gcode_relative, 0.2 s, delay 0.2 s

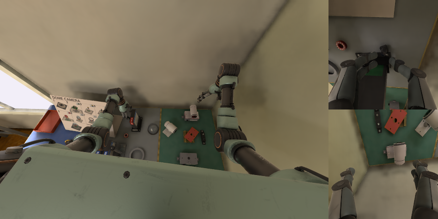R 573 -239 261, 0 0 -100, 0 100 0, 126, tips 0 -75 146, 12 74 147, -12 74 147. L 501 331 68, -12 -17 -98, 99 -6 -11, 26, tips 0 22 145, 12 -21 146, -12 -21 146. Base. Camera 123 9 839, 51 6 -86, 12 -99 0

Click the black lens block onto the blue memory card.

T2 G91 G1 X0.3 Y1.1 Z-7.4 A0.0 B0.0 C0.0 S25.9
